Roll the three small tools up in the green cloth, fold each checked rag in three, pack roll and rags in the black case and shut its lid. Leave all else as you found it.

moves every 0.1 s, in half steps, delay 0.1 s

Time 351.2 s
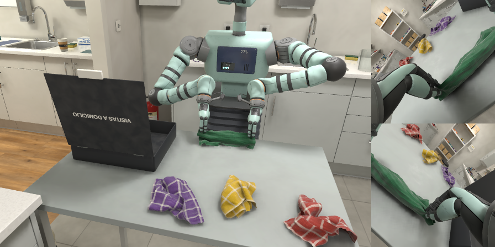C526 R518634521499600497480497402000t512532605i518541605m504541606e463618581 L567634511499600497520503598000t513470605i519459605m504461605e640565517

R500500500506500498500 L500500502508500498500e496492500
R500502500512500497500 L500502500510500499500e498490500
R502504500516500497500 L500504498514500497500
R502504498520500495500 L500506498520502495500
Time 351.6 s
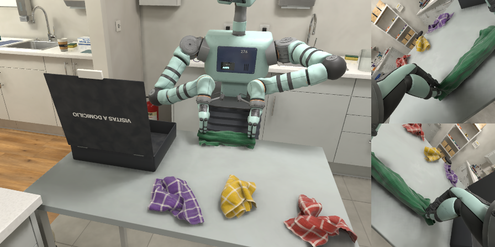C526 R518635521501600505480505402000t512532605i518541605m504541606e464618580 L567635511501600505520495598000t513470605i519459605m504461605e639563517

R500506496524500495500 L498506496524500495500
R498506494524500495500 L498504494524500495500
R498502492524500495500 L498502494524500495500
R498502492524500495500 L498502492524500495500
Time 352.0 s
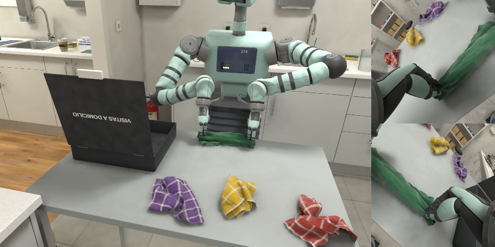C526 R518637520505597524481524405000t512532605i518541605m504541606e466615575 L566637510505597524520475595000t513470605i519459605m504461605e639562517

R498502492524500493500 L497502490524500493500
R498500492524500493500 L496502492524500493500
R498500492524500495500 L498502492524500495500
R498502492524500495500 L498502492524500495500
